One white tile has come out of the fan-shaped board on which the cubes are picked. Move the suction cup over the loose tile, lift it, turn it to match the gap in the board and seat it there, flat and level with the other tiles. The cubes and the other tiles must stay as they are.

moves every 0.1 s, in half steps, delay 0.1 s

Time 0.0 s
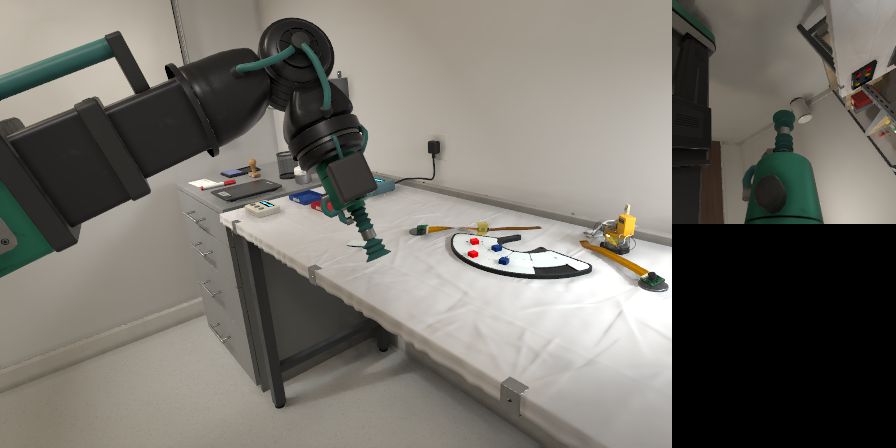C520 R505544340532588465593477528040e468508347

hold
R499504512504498496500
R501508534507498491500
R501514560515494485500
R501520584520492478500
R500524594524492476500
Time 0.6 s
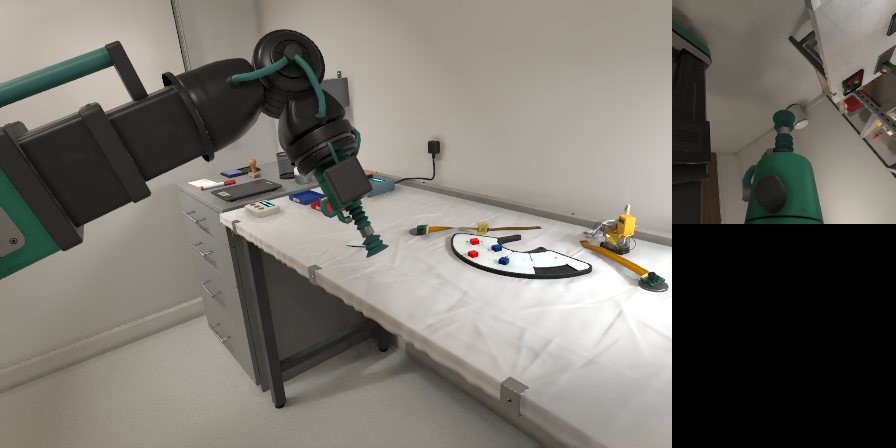C520 R505546349540587472590468529040e466510350

R500524598528492476500
R502524598530490475500
R500524598530490475500
R500524596530490477500
R500524594532488479500
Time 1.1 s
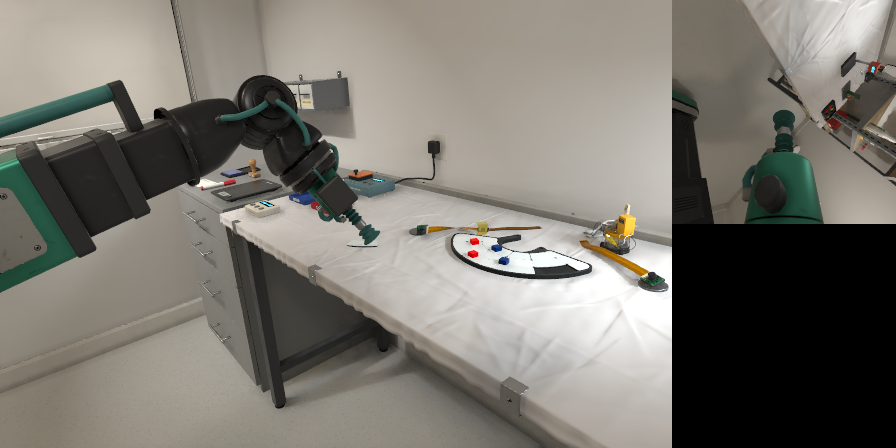C520 R506552374560580496578443524040e458517361

R500524594533488481500
R500522594533488481500
R502522594531490485500
R500524598529490492500
R502526604522490502500
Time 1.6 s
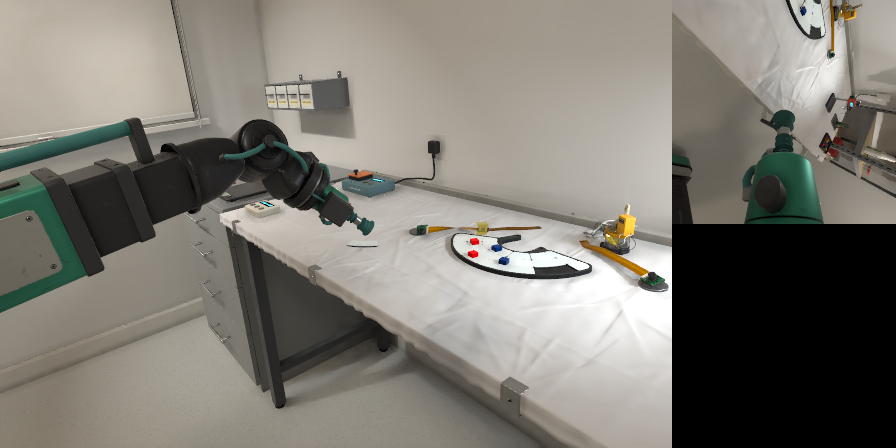C520 R506558399570567523566426512040e453527370

R501528608513492513500
R502526604504494524500
R500526604496496530500
R501526606491496535500
R500526604489496535500
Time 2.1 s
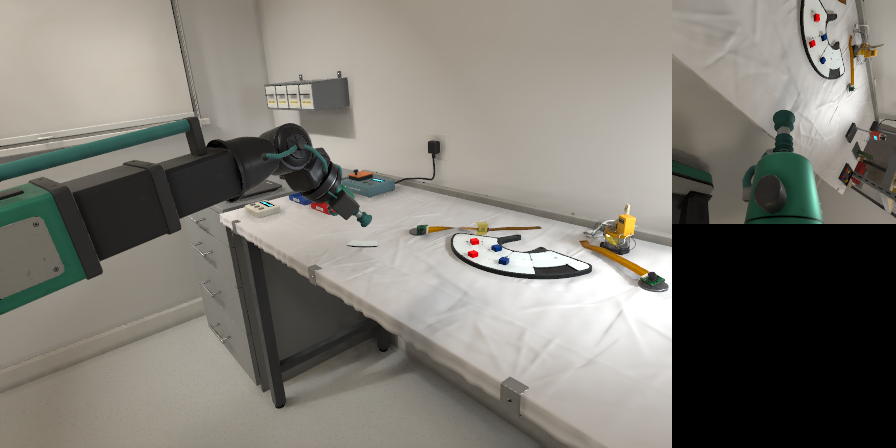C520 R506565426557576531577438511040e460530391

R500526604489498533500
R501526606487498533500
R501528606486498531500
R501530606484498531500
R500534602484500529500
